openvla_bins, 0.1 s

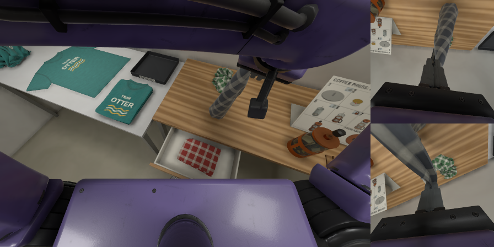R 264 -314 419, 9 27 96, -78 -58 23, 3. L 176 -122 295, 33 -13 93, -85 -46 24, 5. Base. Head 0 62. Camera 1522, 0 -47 -88

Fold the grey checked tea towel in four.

128 128 128 128 128 128 0 128 128 128 128 128 128 0 128 128 128 128 128
